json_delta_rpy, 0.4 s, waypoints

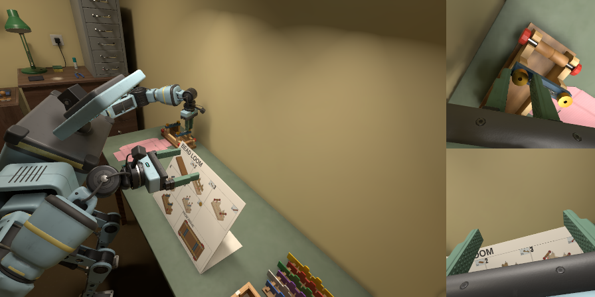R 505 -313 383, 94 35 -7, 35 -94 -3, 110. L 590 378 123, 0 -1 -100, -68 -73 1, 28. Base. Camera 459 -808 770, 25 80 -55, 97 -23 11

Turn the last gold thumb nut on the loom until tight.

{"right": {"position": {"x": 0.1, "y": 0.1, "z": 0.0}}, "left": {"position": {"x": 0.2, "y": 0.8, "z": -1.8}, "rotation": {"roll": 0.2, "pitch": -0.3, "yaw": 0.0}, "grip": 0.12}, "base": {"forward": 0.0, "left": -0.2, "turn_left": 0.0}}
